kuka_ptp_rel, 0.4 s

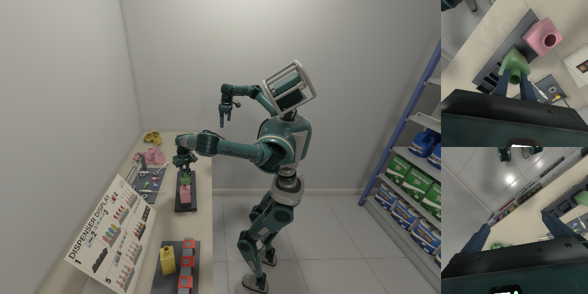R joints 112 34 -86 104 -68 101 -107, 401 -113 358, 0 0 -100, 0 100 0, 110. L joints -63 139 47 95 -70 65 -168, 494 247 170, 1 -1 -100, 50 87 0, 23. Torso joints 441. Base. Camera -24 1039 883, 32 -81 -50, -92 -38 4

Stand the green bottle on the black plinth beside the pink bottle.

L: PTP_REL {A1 -2.02, A2 0.44, A3 -0.90, A4 -0.35, A5 -1.08, A6 -2.30, A7 0.27}
L: GRIP(37.9)
